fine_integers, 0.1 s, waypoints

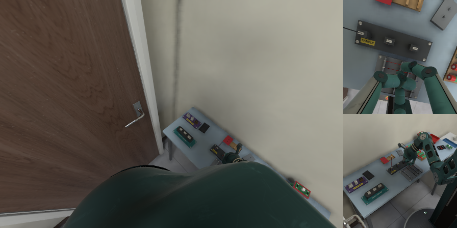R 50 -409 69, 4 -23 -97, -99 10 -6, 14, tips 0 22 124, 10 6 152, -11 6 152. Base. Head -35 55. Camera 90 -42 824, 47 -33 -82, -57 -82 0
4953,-40884,6942,19986,-22364,3002,1431,0,2228,12394,1022,590,15228,-1064,614,15238,0,0,0,-6098,9595

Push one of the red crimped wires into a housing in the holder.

10603,-40467,6925,20769,-21796,3101,1460,0,2228,12294,961,539,15179,-1036,641,15316,-2883,88,-623,-5982,9595
